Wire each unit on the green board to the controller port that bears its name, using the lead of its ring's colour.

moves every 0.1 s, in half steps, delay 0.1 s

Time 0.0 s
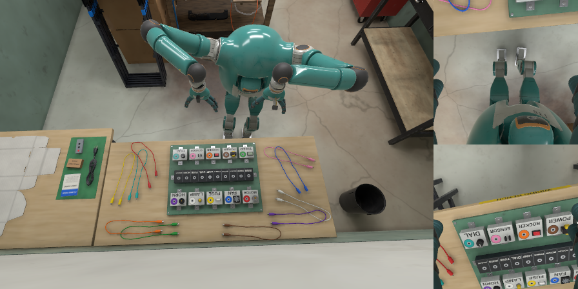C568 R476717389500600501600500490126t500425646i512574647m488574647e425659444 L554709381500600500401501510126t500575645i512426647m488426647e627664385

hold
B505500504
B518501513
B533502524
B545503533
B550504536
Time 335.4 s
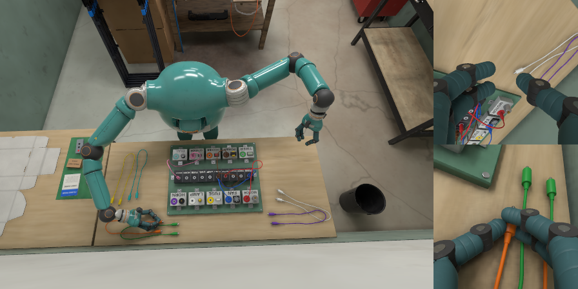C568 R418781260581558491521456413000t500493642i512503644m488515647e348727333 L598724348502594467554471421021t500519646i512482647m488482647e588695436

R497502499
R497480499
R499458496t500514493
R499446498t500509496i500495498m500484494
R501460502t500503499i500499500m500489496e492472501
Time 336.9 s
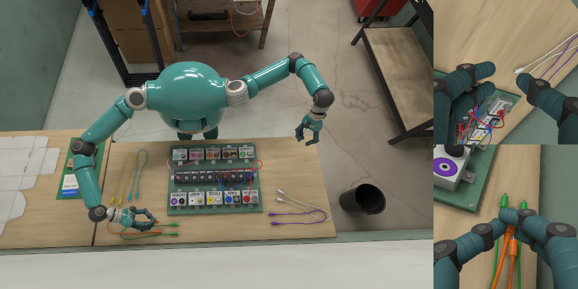C568 R417759259581558490521456413000t500492643i512501644m488515647e344717334 L598724347502594467554471421021t500519646i512482647m488482647e588695436

R500432500
R499444498
R500466500
hold
hold
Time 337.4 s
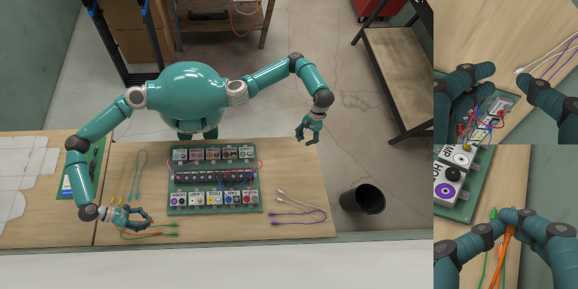C568 R417744259581558491521456413000t500492643i512501644m488515647e343708334 L598724347502594467554471421021t500519646i512482647m488482647e588695436

hold
hold
B500498500
B500491500
B500483500
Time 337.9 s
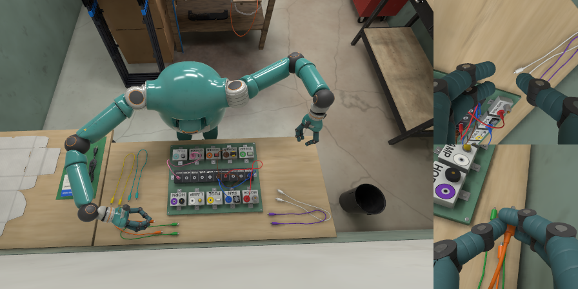C568 R417744259581558491522456413000t500492643i512501644m488515647e343708334 L598725347502594467554471421021t500519646i512482647m488482647e587695436

B500478500
B500478500
B500484500
Rt500506498i500498499m500490497 B500493500
R506498500
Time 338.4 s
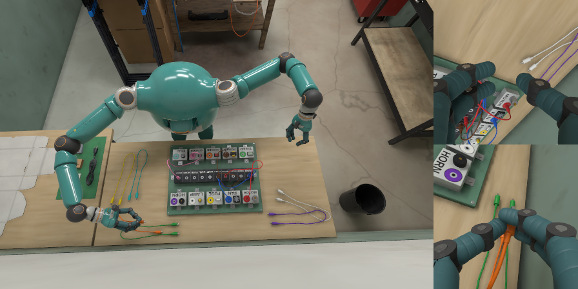C568 R406745259581558491521456413000t500492643i512501644m488515647e333708334 L586724347502594467554471421021t500519646i512482647m488482647e577695436

hold
hold
hold
hold
hold
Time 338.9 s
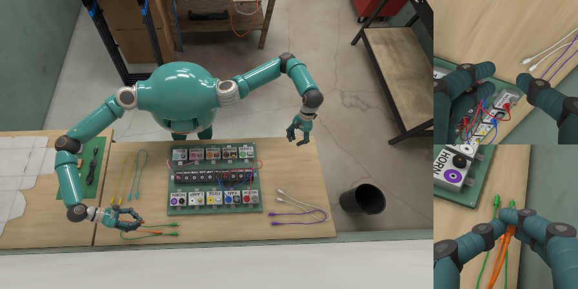C568 R407744259581558491521456413000t500493643i512501644m488515648e333708334 L587724347502594467554471421021t500519646i512482647m488482647e577695436

hold
R500480500
R504460505496496501500
R519452519485484505500
R535462537473472509500
